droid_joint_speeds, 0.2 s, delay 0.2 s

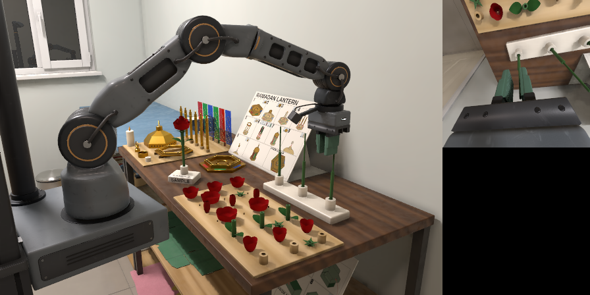R joints 22 46 66 0 68 -15, 595 -218 205, 1 -1 -100, 13 99 -1, 16. Torso joints 586. Base. Camera -167 -760 476, 58 76 -28, 79 -61 -2

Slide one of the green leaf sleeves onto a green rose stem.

[0.00, -0.24, 0.89, 0.01, -0.64, 0.03, 0.75, 0.000, 0.000, 0.000, 0.00]
